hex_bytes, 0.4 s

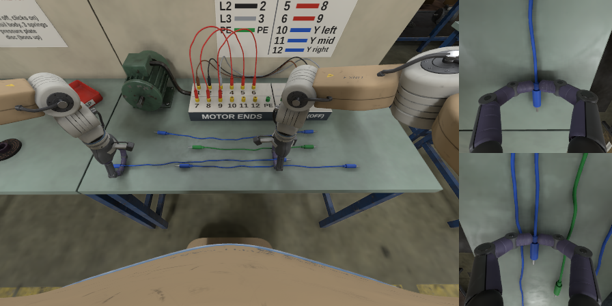R 160 563 327, 2 100 0, 0 0 100, 5, tips 0 -12 130, 0 10 131. L -366 563 303, -2 100 0, 4 0 -100, 6, tips 0 13 130, 0 -10 131. Base. Head 0 57. Camera 562, 0 84 54, 100 0 0

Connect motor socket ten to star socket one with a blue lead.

7FE80567F7F18EB7FFFFF8008517CC80076F7AA7F87FD67A80C8E8801FFF80077079E8008DF75C800800800800800
